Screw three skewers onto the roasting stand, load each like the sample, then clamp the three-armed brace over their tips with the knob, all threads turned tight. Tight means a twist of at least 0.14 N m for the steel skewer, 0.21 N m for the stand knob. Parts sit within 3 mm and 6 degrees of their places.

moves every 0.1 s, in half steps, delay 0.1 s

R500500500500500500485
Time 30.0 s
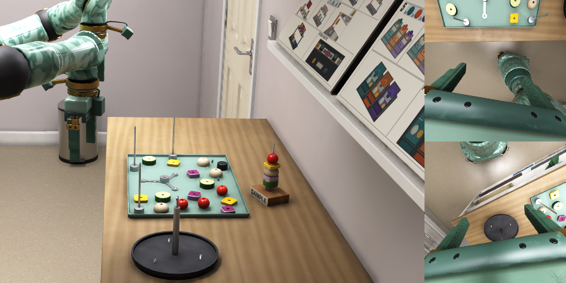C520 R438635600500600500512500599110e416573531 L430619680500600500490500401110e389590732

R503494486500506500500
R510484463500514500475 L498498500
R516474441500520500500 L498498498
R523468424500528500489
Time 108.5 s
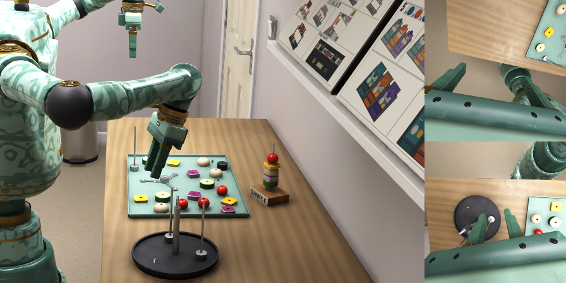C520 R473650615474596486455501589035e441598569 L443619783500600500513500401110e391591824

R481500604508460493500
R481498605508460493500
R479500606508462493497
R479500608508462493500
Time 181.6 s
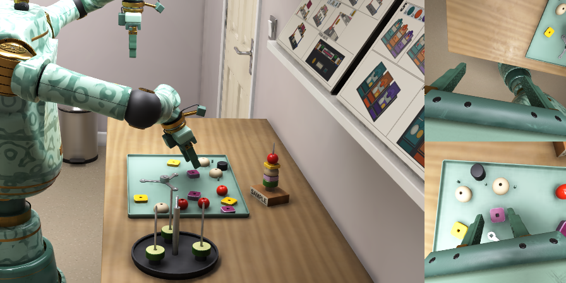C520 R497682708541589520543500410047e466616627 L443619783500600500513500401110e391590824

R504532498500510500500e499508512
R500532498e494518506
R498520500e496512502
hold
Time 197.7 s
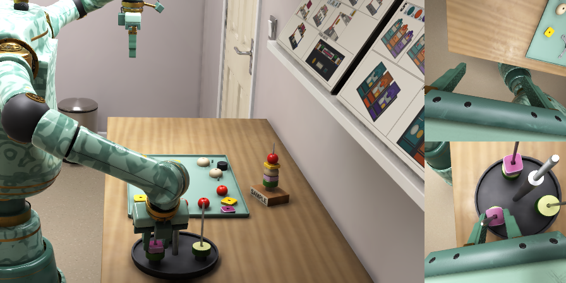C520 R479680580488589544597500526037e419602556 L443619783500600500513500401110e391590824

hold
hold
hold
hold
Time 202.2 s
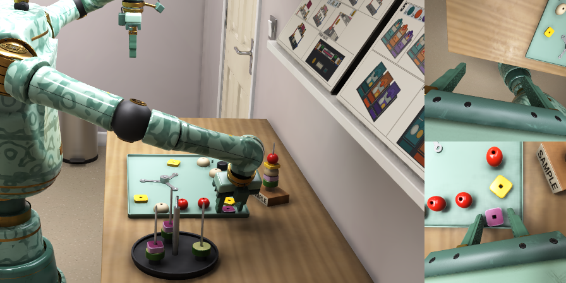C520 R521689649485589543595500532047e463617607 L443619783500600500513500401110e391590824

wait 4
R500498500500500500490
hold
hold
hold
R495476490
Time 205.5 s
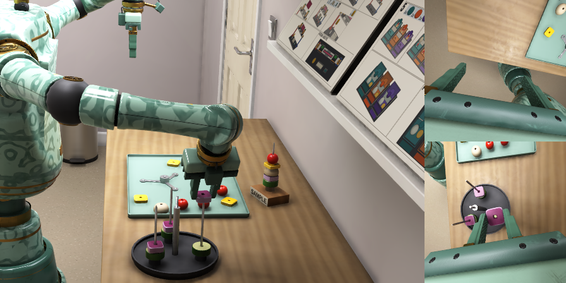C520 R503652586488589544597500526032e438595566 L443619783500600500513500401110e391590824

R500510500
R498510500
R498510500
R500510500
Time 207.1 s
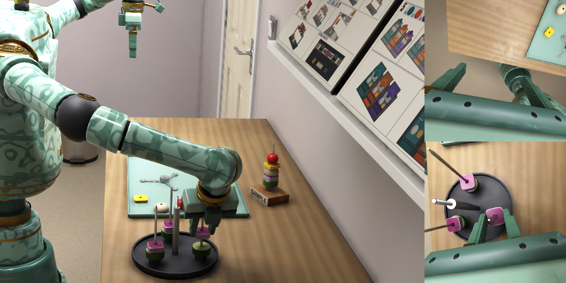C520 R504675586487589544596501527032e442605570 L443619783500600500513500401110e391590824

R498518498
R498506500500500500514
R498504498500500500512
hold
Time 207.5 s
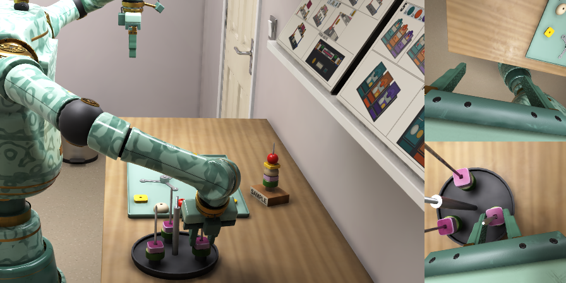C520 R503680586488589544596500526043e443607571 L443619783500600500513500401110e391590824

hold
hold
hold
hold
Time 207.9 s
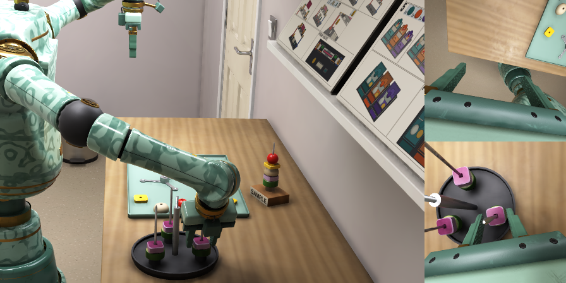C520 R503680586488589544596500526044e443608571 L443619783500600500513500401110e391590824

R500474500
R500446504
R500428524500502500500
R499426548500504500500
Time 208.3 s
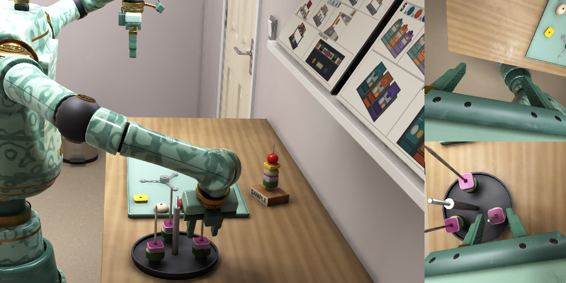C520 R504673587488589544597500526044e441605569 L443619783500600500513500401110e391590824

R499452574500506500500
R498484594500506500503
R499502604500508502500e511498509
R499508606500508502500e517500515
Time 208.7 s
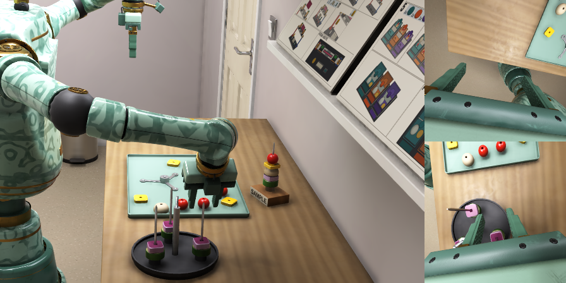C520 R504665605490589544598500522047e439601567 L443619783500600500513500401110e391590824

R499508604502508500500e521506519
R499510606502508500500
R499510606500508500500
R501510608500508500500
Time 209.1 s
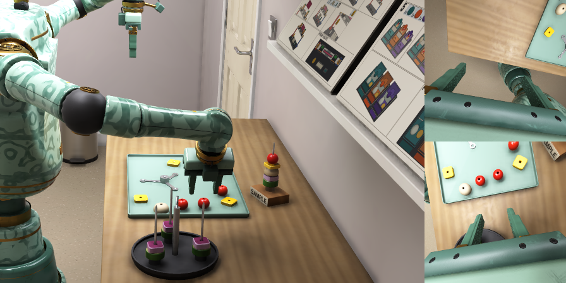C520 R504667628492589544599501516047e444601571 L443619783500600500514500401110e391590824

R501508608502508500500
R499508606502508498503
R499510604500508498500
R499510604500508500500
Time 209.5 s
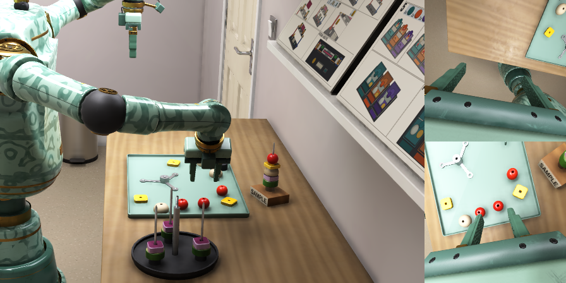C520 R504669652496589545600500509050e452604580 L443619783500600500513500401110e391590824

R501508604502508500500
R501508606500508498500e536504566
R499508606500508500500e533502568
R499508606500508500500
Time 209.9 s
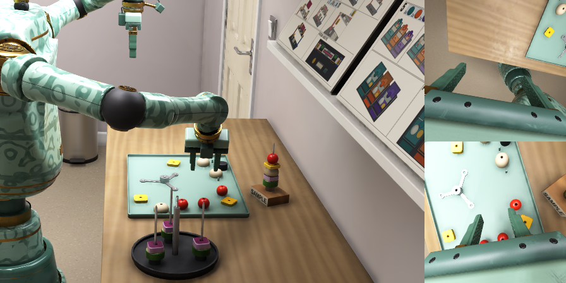C520 R504671675498589545600501504050e460606594 L443619783500600500513500401110e391590824

R501510604500508498503
R501510602500508498500
R499508604502510500500
R499508604500510500500
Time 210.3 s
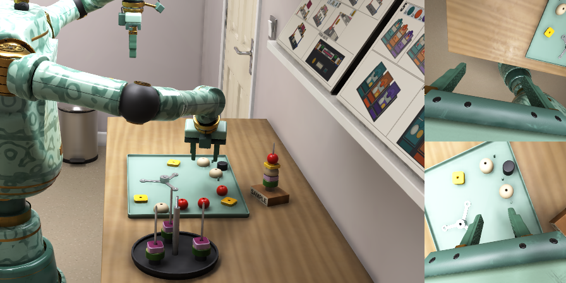C520 R504673699501589545600501497050e466608612 L443619783500600500513500401110e391590824

R501510602500508498500
R501512602500508498500
R500518592500508498500
R501524578500506498500
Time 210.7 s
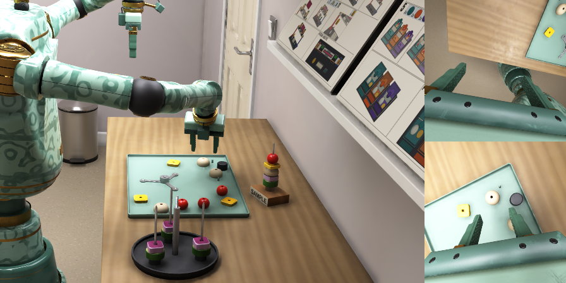C520 R504675721503589545600501491053e467610633 L443619783500600500513500401110e391590824

R501530550
R501532522
R500520504502502498500
hold
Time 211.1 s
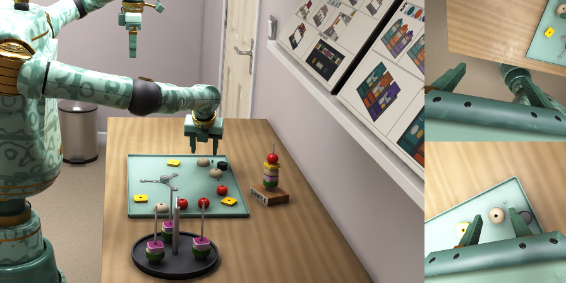C520 R504682731504589545599500489053e464615647 L443619783500600500513500401110e391590824

R500500498
hold
R500502500
R500514500
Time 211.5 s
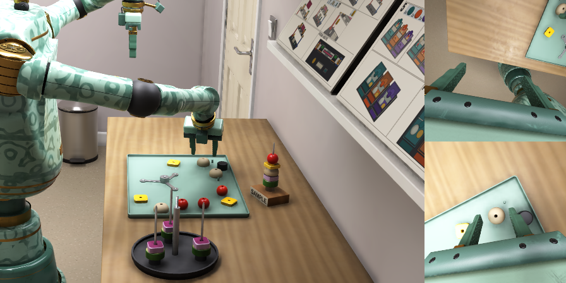C520 R504682731505589545599500488053e464615646 L443619783500600500513500401110e391590824

R500528500
R500532500
R500528500500498500500
R500516500
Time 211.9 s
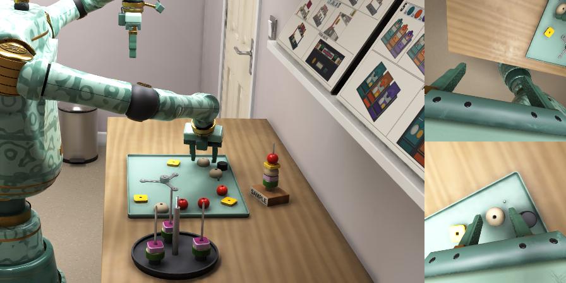C520 R504688731505589545599500489053e463618648 L443619783500600500513500401110e391590824

hold
hold
R498498500500500500479
hold
hold
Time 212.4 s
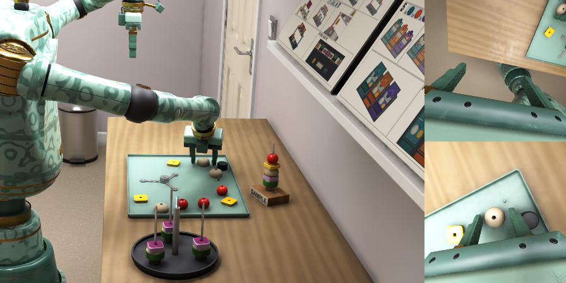C520 R504689731505589545599500489044e462620649 L443619783500600500513500401110e391590824

hold
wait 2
R499478484500500500490
R500460466
R500458434500500500500
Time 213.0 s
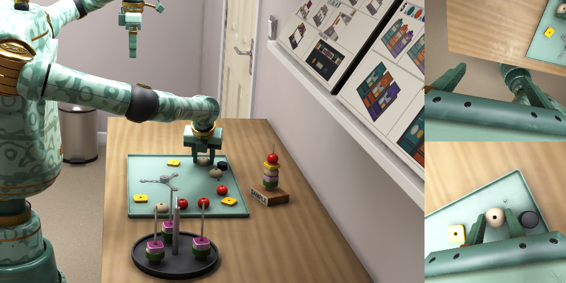C520 R504688730505589545599500489039e463618647 L443619783500600500513500401110e391590824

R500464408
R499468396
R499472394
R499472394
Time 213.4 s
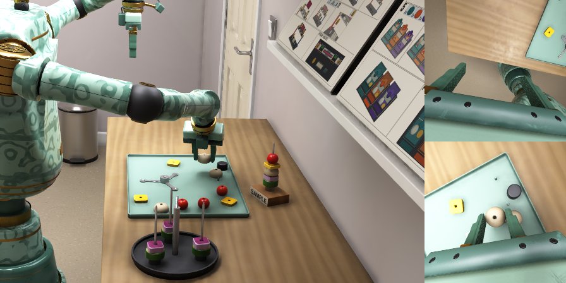C520 R504679712506589545599499489039e467612626 L443619783500600500513500401110e391590824

R499472394
R499472394
R499472394
R499472392
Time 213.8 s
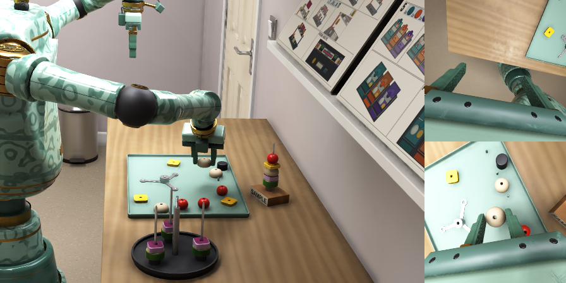C520 R504673689505589545599500489039e464608604 L443619783500600500513500401110e391590824

R499472394
R499472392
R497472392
R499472392
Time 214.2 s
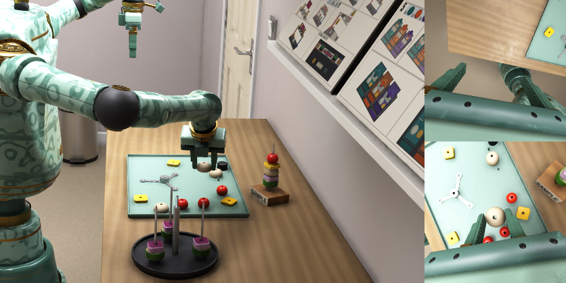C520 R504667666505589545599500489039e456604586 L443619783500600500513500401110e391590824

R499472394
R499472392500500500500
R499472394
R499472392
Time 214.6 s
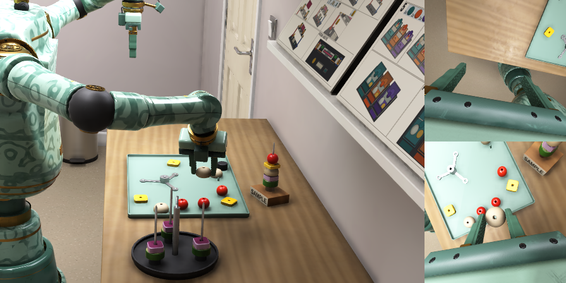C520 R504661642505589545599500489039e445601573 L443619783500600500513500401110e391590824

R499472392
R499472392
R499472394e462484474
R499472394e471484480
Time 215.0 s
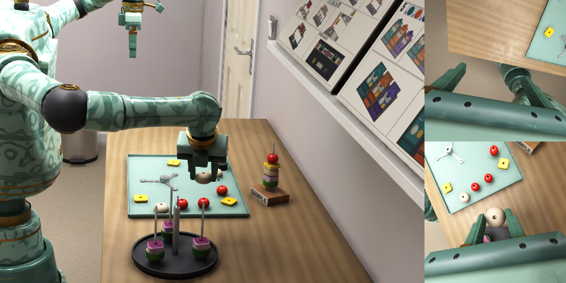C520 R504655619505589545599500489039e435598564 L443619783500600500513500401110e391590824

R499474396e473488484
R499478400
R500482408
R497498432
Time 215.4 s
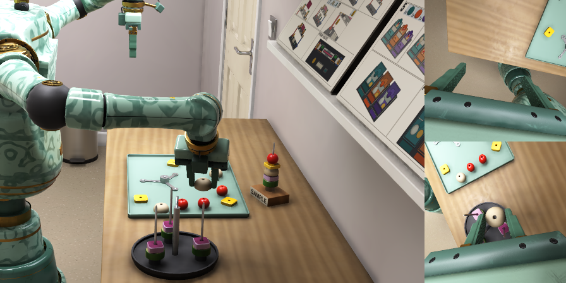C520 R503649594505589545599500489039e429596560 L443619783500600500513500401110e391590824

R499512460
R501510482
R500502494
hold
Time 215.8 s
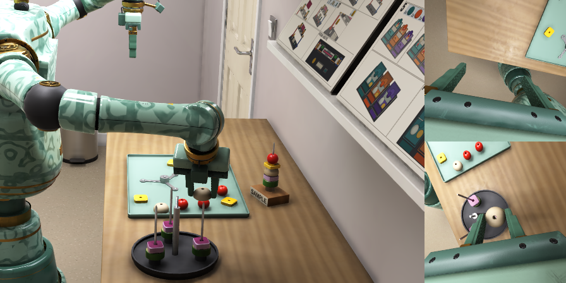C520 R503651586505589545599500489039e429596560 L443619783500600500513500401110e391590824

hold
R500500500
R502504502
R502508504
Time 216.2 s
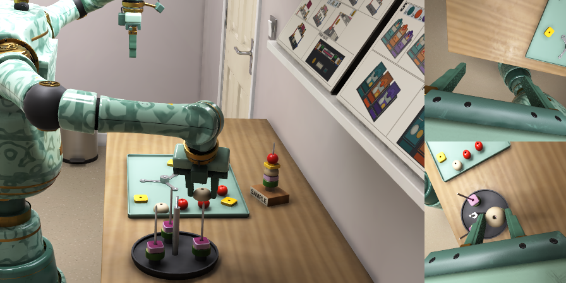C520 R503651586505589545599500489039e429596560 L443619783500600500513500401110e391590824

R502510504500500498500
R502510502
R502508502
R502508502
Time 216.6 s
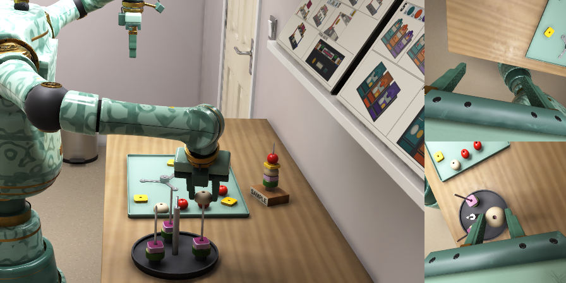C520 R504653587505589545599500489039e429597560 L443619783500600500513500401110e391590824

R500510500
R498510500
R498510500
R500506500
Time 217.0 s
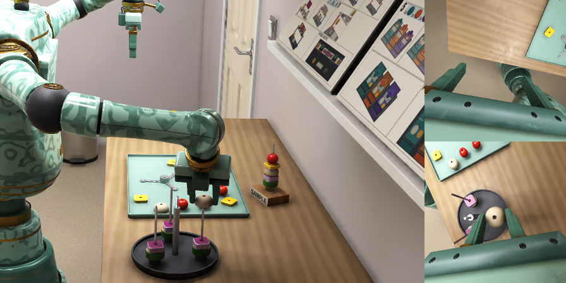C520 R504655587505589545599500489039e430598560 L443619783500600500513500401110e391590824

R500502500
hold
hold
R500524500
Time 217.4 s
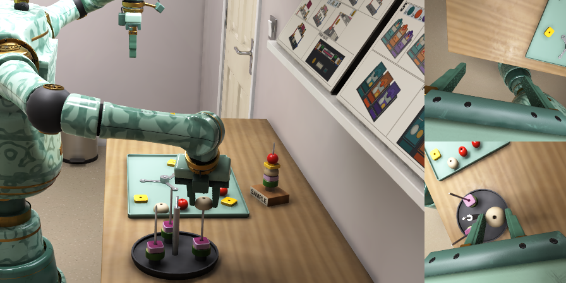C520 R504656587506589545599500489039e430598560 L443619783500600500513500401110e391590824

R500550500
R500568500
R500578500
R500566500500502500500
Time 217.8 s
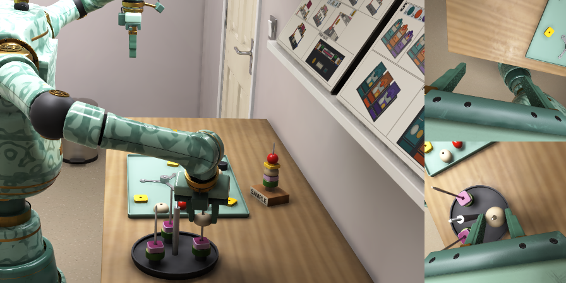C520 R504668587505589545599500489039e431601561 L443619783500600500513500401110e391590824

R500548500
R500524500
R500506500500500500514
R500504498500500500512
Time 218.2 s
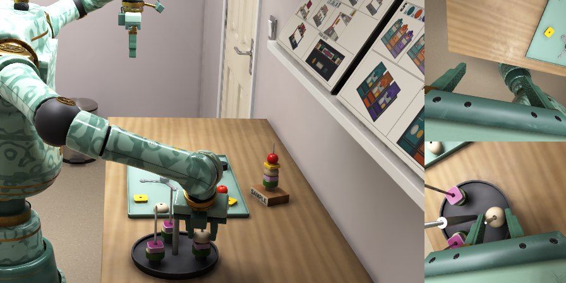C520 R504676587505589545599500488039e433605563 L443619783500600500513500401110e391590824

hold
hold
hold
hold
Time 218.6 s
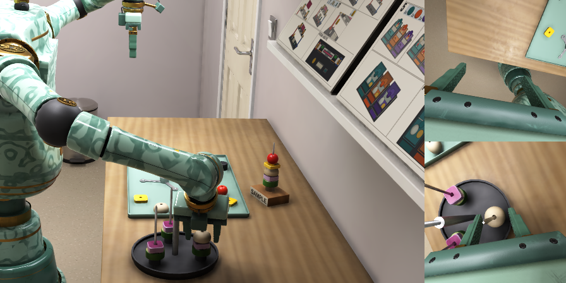C520 R504677587505589545599500488051e433605563 L443619783500600500513500401110e391590824

hold
R501476512
R500454528
R502444554
R503442578
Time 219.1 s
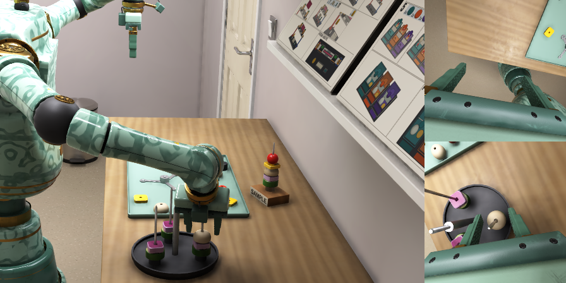C520 R505672590505589545599500488051e432603562 L443619783500600500513500401110e391590824

R506444592e513476507
R504448594500498500500
R504450596
R505454598500500500500
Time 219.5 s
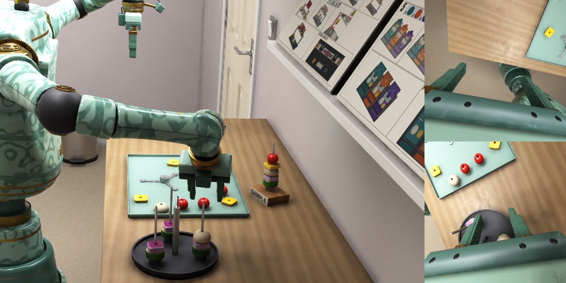C520 R506660609505589545599500489051e435599564 L443619783500600500513500401110e391590824

R507466600
R507482604
R505502606
R505518604
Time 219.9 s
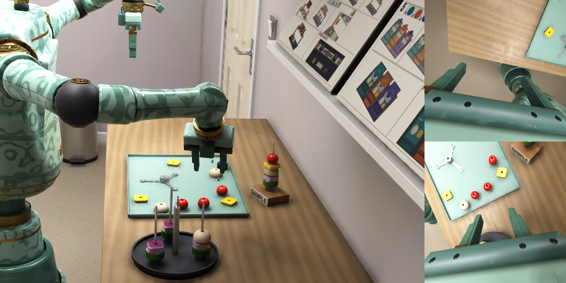C520 R507653631505589545599500488051e443597570 L443619783500600500513500401110e391590824

R507526604
R507530602500500500503
R507532602
R507530602e543512567
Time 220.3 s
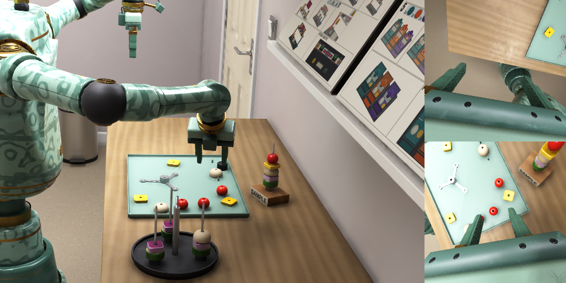C520 R509658654505589544599500489052e453599582 L443619783500600500513500401110e391590824

R507530602e539512572
R507532600
R505534602
R507532602
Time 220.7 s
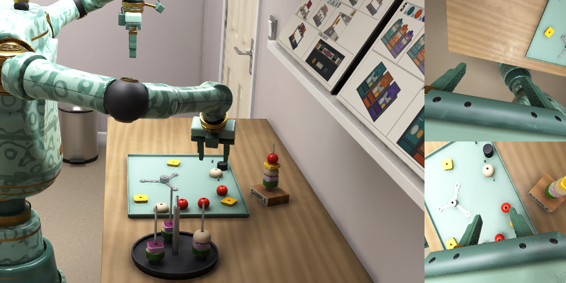C520 R510665677505589544599501489054e462603598 L443619783500600500513500401110e391590824

R507532598
R506532596
R506536588
R507540574
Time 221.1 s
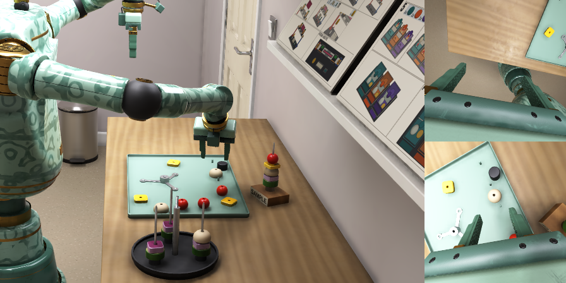C520 R511672699505589544599500489054e467608618 L443619783500600500513500401110e391590824

R505542546
R503538518
R500522502
hold
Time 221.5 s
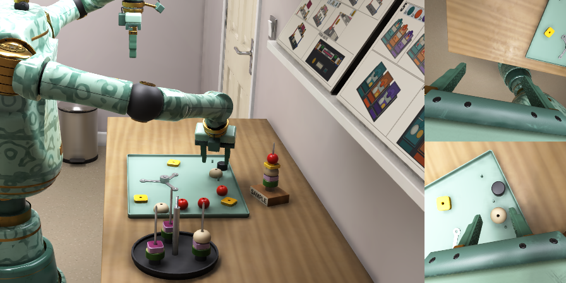C520 R512681711505589544599500489054e467613631 L443619783500600500513500401110e391590824

R500500498
hold
R502502500
R504516498
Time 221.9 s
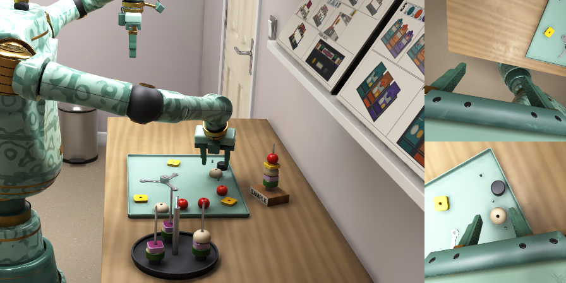C520 R513682711505589545599500489054e467614631 L443619783500600500513500401110e391590824

R504528498
R504532498
R502528500
R500516500
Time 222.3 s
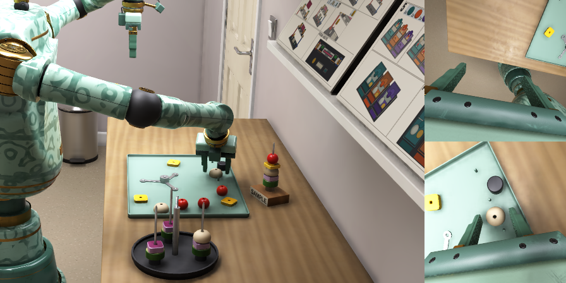C520 R513688710505589545599500489054e466617633 L443619783500600500513500401110e391590824

hold
R500500500502500500500
R500498500
R500498498500500500478
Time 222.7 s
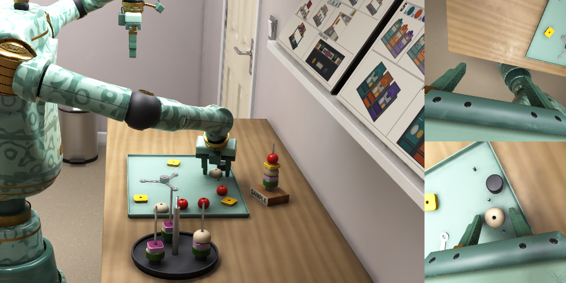C520 R514690710505589545599500489054e465619634 L443619783500600500513500401110e391590824

hold
hold
hold
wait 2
R495478490500500500490
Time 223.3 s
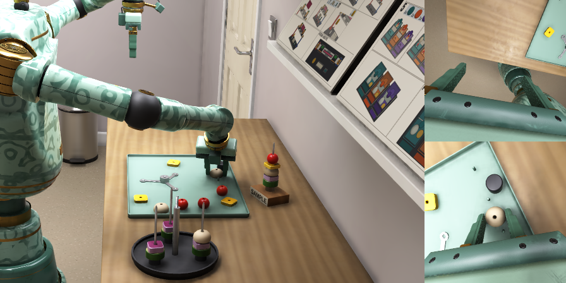C520 R514689710505589545599500489039e465619633 L443619783500600500513500401110e391590824

R490458475
R484454445
R479458419
R476460407
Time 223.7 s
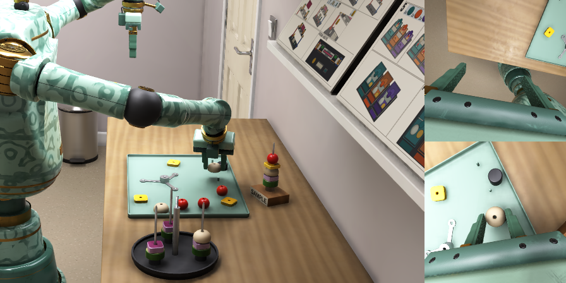C520 R511680699506589545599499488039e466612618 L443619783500600500513500401110e391590824

R474462406
R474464404
R474464406
R474464406
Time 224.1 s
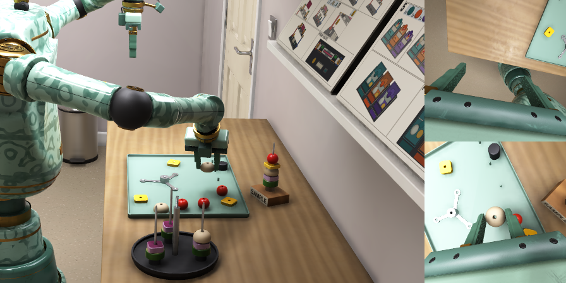C520 R506673681506589545599499488039e463608601 L443619783500600500513500401110e391590824

R476464403
R474466404
R474464404
R474464406
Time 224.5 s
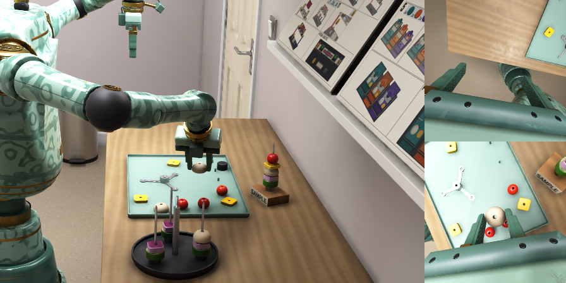C520 R500666660506589545599500488039e454603582 L443619783500600500513500401110e391590824

R474464406
R476464405
R474464406
R474464404
